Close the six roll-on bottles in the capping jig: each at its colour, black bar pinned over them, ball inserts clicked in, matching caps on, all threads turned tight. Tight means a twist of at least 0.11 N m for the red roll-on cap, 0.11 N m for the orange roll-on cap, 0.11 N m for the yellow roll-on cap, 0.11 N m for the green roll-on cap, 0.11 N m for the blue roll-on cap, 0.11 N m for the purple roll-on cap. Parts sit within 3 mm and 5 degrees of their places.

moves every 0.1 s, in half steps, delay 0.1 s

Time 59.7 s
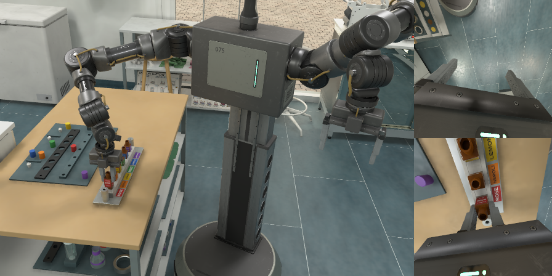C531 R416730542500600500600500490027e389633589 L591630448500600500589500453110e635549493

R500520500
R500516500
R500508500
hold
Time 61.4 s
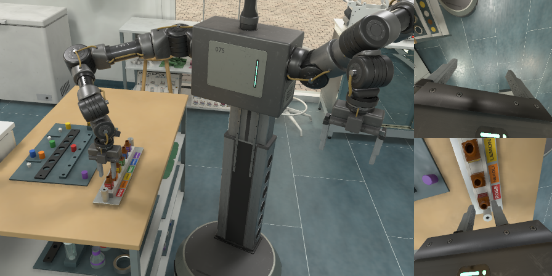C531 R414724543500600500600500490037e388630591 L591630448500600500589500453110e635549493

R421504576e487480590
R411514584e492482594
R409516587e497484592
R408516589
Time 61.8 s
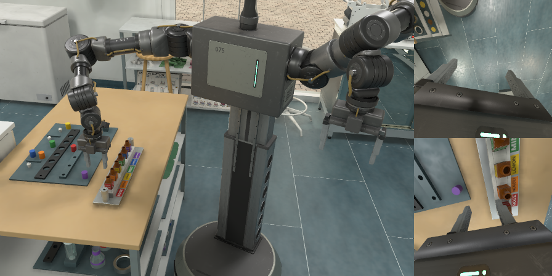C531 R400724556500600500600500490055e385626608 L591630448500600500589500453110e635548493

R409516587
R406516588
R407518586
R406518588
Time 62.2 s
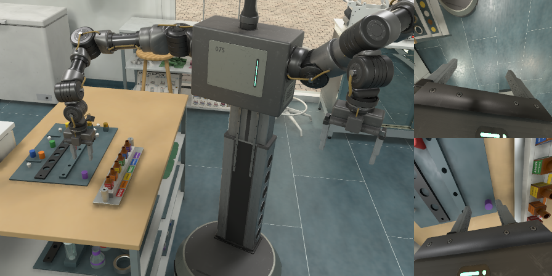C531 R381727574500600500600500490055e386624625 L591630448500600500589500453110e635548493

R406516588
R409516587502500501500
R410516586
R417518578
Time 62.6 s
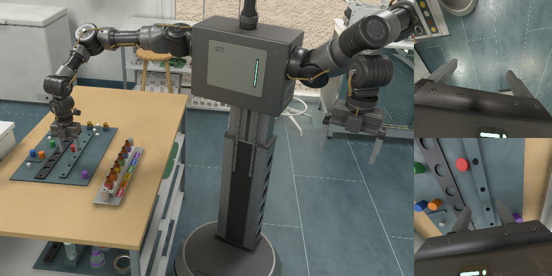C531 R362731592500600500600500490055e388623633 L591630448500600500589500453110e635548493

R430518565
R450520547
R469520528
R485514512
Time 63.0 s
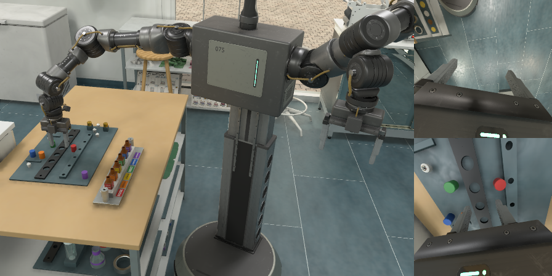C531 R348735606501600500600499490055e388626632 L591630448500600500589500453110e635548493

hold
hold
hold
hold
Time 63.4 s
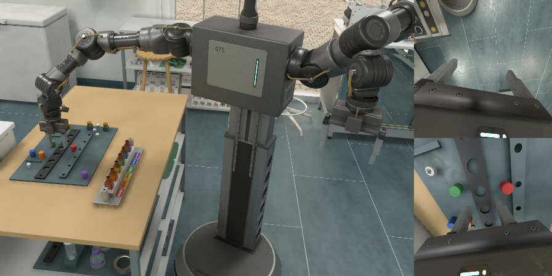C531 R346737608500600500600500490055e388627631 L591630448500600500589500453110e635548493

R500518500e497504486
R499536502
R500542500500498500500
R501534503
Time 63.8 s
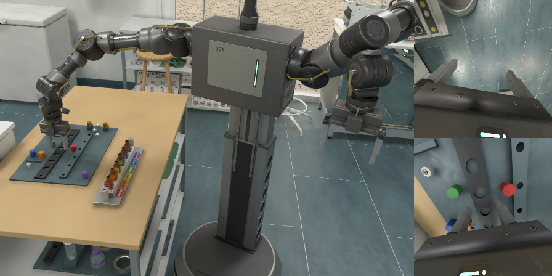C531 R346740608500600500600500490055e387628629 L591630448500600500588500453110e635548493

R500520500
hold
hold
hold
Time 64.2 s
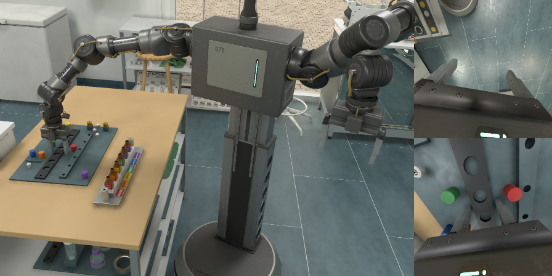C531 R346745608500600500600500491055e387632626 L591630448500600500589500453110e635548493

R500498500500500500477
R500500500
hold
hold
hold
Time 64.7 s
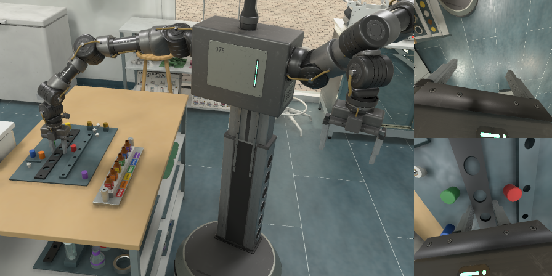C531 R346745608500600500600500491042e387632626 L591630448500600500589500453110e635548493

hold
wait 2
R500462500
R503424499
R517410492
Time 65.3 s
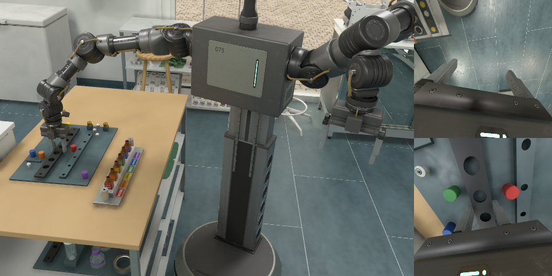C531 R346740608500600501600500491041e387630628 L590630448500600500589500453110e635548493

R540418485
R571438468498500499500
R595458455
R612474447
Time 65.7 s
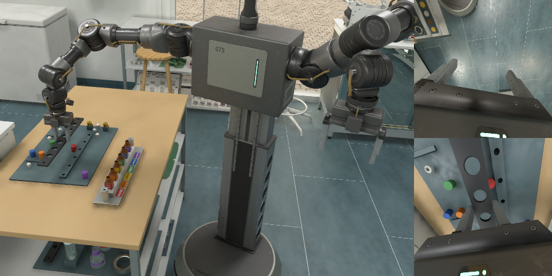C531 R356725603500600500600500491041e389620639 L591630448500600500589500453110e635548493

R618480446
R621482445
R623482444
R621482445
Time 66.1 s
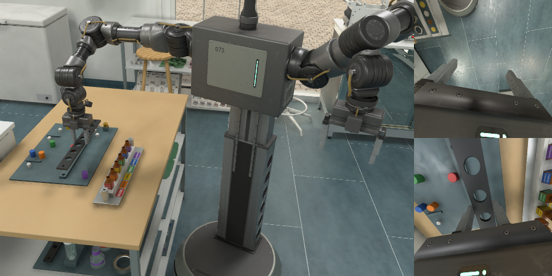C531 R379721592499600500600501491041e390618643 L591630448500600500589500453110e635548493

R621482445
R618484446e483510436
R617488447
R602500452
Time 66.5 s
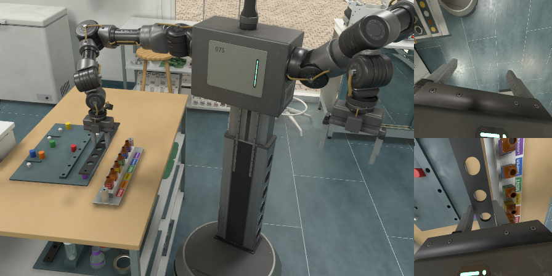C531 R403718581500600500600500491041e388620635 L591630448500600500589500453110e635548493

R586516463501500498500
R554530477
R526534488
R508524498
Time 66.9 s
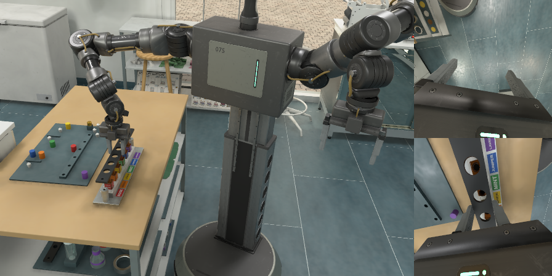C531 R418722574500600500600500491041e385625619 L591630448500600500589500453110e635548493

hold
hold
hold
hold
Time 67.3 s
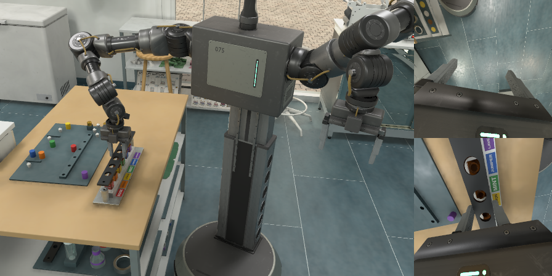C531 R419724575500600500600500491041e386627618 L591630448500600500588500453110e635548493

hold
hold
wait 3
R501500498500502500500
R501506498
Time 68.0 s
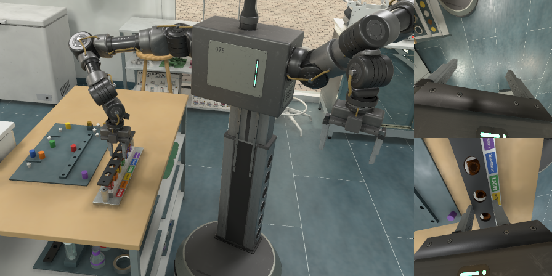C531 R419724574500600500600500491041e386627618 L591630448500600500589500453110e635548493

R501516498
R500524500
R499526502
R500524500
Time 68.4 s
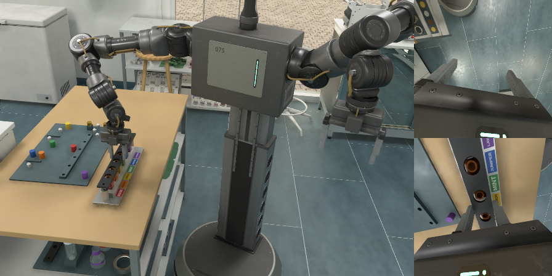C531 R419727574500600500599500490041e386629617 L591630448500600500589500453110e635548493

R500514500
hold
hold
R500500500500500500510
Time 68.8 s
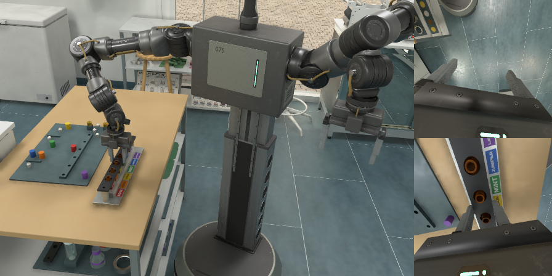C531 R419730574500600500599500490041e386630616 L591630448500600500589500453110e635548493

hold
hold
hold
R500494500
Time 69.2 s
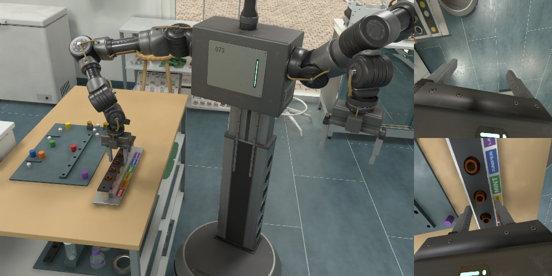C531 R419730574500600500599500490051e386630616 L591630448500600500589500453110e635548493

R500484500
R498468508
R494454522
R482456548500500500484
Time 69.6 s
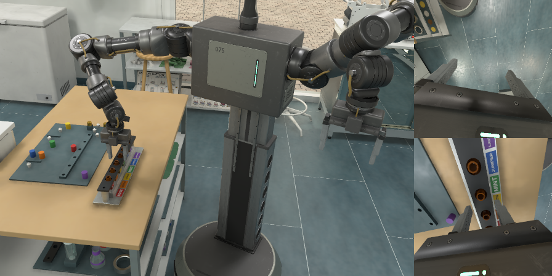C531 R418726575500600500599500490051e386629617 L591630448500600500589500453110e635548493

R472472577
R462492601
R457506612
R454514617
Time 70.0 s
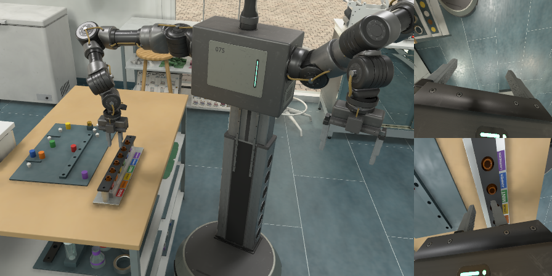C531 R412721591500600500599500490035e388622636 L591630448500600500588500453110e635548493

R457516617
R456514618
R454512617e552460588
R454514617e551470578
